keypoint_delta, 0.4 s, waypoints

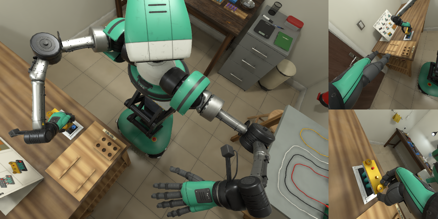R -370 838 249, 2 100 -1, -1 1 100, 28, tips 15 26 124, 21 69 126, 4 69 126, -12 69 122, -28 71 109. L 154 576 -1, 4 98 19, 97 -8 23, 49, tips 69 -87 87, 34 -146 93, 6 -157 98, -23 -147 95, -49 -123 82. Base. Camera 1798, 13 91 39, 99 -14 0

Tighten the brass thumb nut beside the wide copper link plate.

R501500501532500521466500481t500500500i500500500m500499500r500501500l500500500 L500500501503499500495500498t500499500m499500500r500499498l501499501 B500500500
